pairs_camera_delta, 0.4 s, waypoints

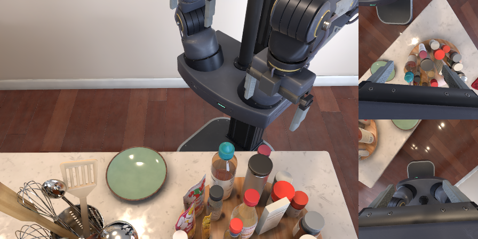R 28 -273 798, 1 64 77, -72 -53 45, 110. L 195 -25 666, 3 62 78, 66 57 -48, 110. Camera 850, -3 -63 -78

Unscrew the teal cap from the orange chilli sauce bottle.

R: position x=-14 y=+68 z=+20 rotation rx=-14.2 ry=-18.4 rz=-8.3 grip=-20 | L: position x=-25 y=+13 z=-1 rotation rx=+1.0 ry=+22.3 rz=+27.5 grip=-48
